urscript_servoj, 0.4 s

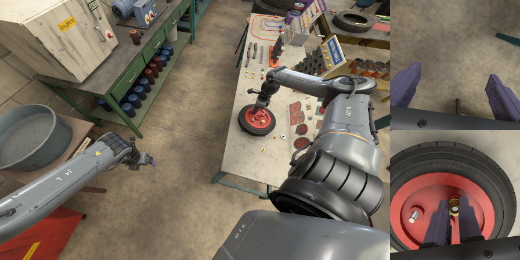R joints -11 86 -17 69 -63 6 -129, 282 -717 98, 0 0 -100, 34 -94 0, 16. L joints 103 2 -130 85 -49 17 -50, 501 16 160, 0 -4 -100, -71 -71 3, 94. Torso joints 504. Base. Camera 205 -47 818, 33 -34 -88, -72 -69 0
servoj([-0.1850, 1.5054, -0.3012, 1.2032, -1.0950, 0.1103, -2.2514]) # right
rq_move(212) # right
servoj([1.8037, 0.0376, -2.2762, 1.4851, -0.8526, 0.2908, -0.8806]) # left
rq_move(0) # left
set_torso([0.504])
set_base([0.000, 0.000, 0.0000])

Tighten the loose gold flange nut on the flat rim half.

servoj([-0.2604, 1.4696, -0.1639, 1.1845, -1.1396, 0.0682, -1.4016]) # right
rq_move(255) # right
set_base([0.000, 0.000, 0.0001])
